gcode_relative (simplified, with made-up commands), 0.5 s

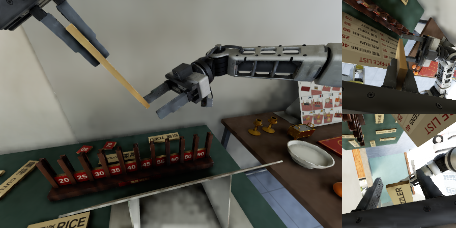R 403 -40 357, -32 87 -37, -94 -34 0, 66. L 377 49 471, 19 -52 -83, 28 -78 56, 10. Base. Camera 130 -19 498, 84 -18 -52, -21 -98 0

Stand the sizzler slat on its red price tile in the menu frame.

T2 G91 G1 X0.0 Y0.0 Z0.0 A0.0 B0.0 C0.0 S0.0
M100 (base) -69.9 0.0 0.0
